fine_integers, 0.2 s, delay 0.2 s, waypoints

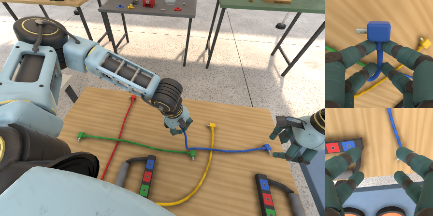R 460 -184 163, 0 8 -100, 97 26 2, 42, tips 19 -29 131, 19 29 131, -19 30 130, -19 -29 131. L 404 128 104, 27 -13 -95, 84 -45 30, 4, tips 18 9 130, 19 -10 130, -19 -10 132, -19 10 132. Base. Camera 118 38 590, 53 31 -79, 51 -86 0
45961,-18395,16340,-18851,-24499,-894,4248,1859,-2928,13094,1857,2940,13093,-1857,2952,13046,-1857,-2928,13062,40425,12823,10425,24661,14815,2377,361,1850,945,12976,1857,-1035,12991,-1857,-968,13229,-1857,960,13228,0,0,0

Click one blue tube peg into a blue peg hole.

48273,-15979,17123,-11949,-26980,-4137,4242,1859,-2948,13095,1857,2925,13096,-1857,2980,13047,-1857,-2975,13068,42537,4797,11798,25062,7461,2239,0,1854,-2685,9975,1857,3759,7896,-1857,4077,7256,-1857,-4082,7257,63,59,-7
